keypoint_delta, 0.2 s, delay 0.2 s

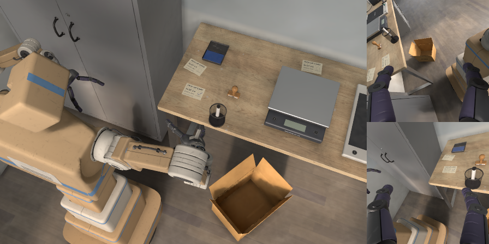R -15 1234 651, -23 46 86, 90 43 2, 126, tips 0 -74 146, 0 74 147. L -433 1315 842, 70 62 -37, -64 31 -70, 126, tips 0 75 146, 0 -74 147. Camera 2439, -2 88 47, 100 2 0

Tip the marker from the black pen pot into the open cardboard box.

R504509506528500511482505488t500510503i500485504 L500500499
